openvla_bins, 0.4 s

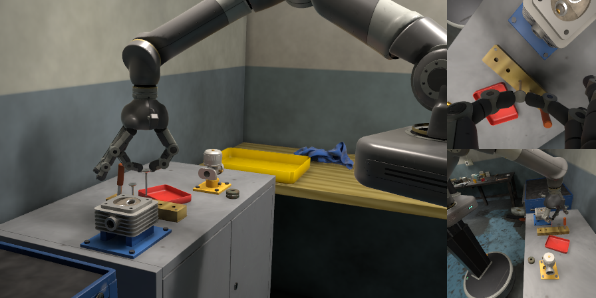R -192 51 1198, -3 98 20, -95 4 -31, 14, tips 0 -22 158, 30 107 170, 0 16 160, -30 110 169. Camera 436, 2 -97 -22

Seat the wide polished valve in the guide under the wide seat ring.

134 106 92 102 171 144 0 128 130 127 128 125 130 128 125 127 128 126 130
